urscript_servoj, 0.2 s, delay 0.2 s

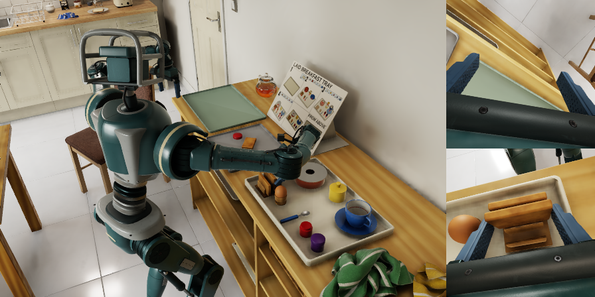R joints 80 55 -94 79 -57 109 -130, 376 -306 65, -68 30 -67, 40 92 1, 81. L joints 102 66 -84 105 100 -106 41, 420 332 215, 0 0 -100, -1 100 0, 110. Torso joints 381. Base. Camera -560 -1049 976, 57 61 -55, 70 -71 -6
servoj([1.4013, 0.9587, -1.6379, 1.3739, -1.0005, 1.9089, -2.2665]) # right
rq_move(67) # right
servoj([1.7879, 1.1596, -1.4596, 1.8391, 1.7456, -1.8424, 0.7201]) # left
rq_move(0) # left
set_torso([0.381])
set_base([0.000, 0.000, 0.0000])

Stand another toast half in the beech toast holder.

servoj([1.3653, 0.9451, -1.6440, 1.3514, -1.0243, 1.8785, -2.2952]) # right
rq_move(70) # right
set_base([0.000, 0.000, 0.0002])
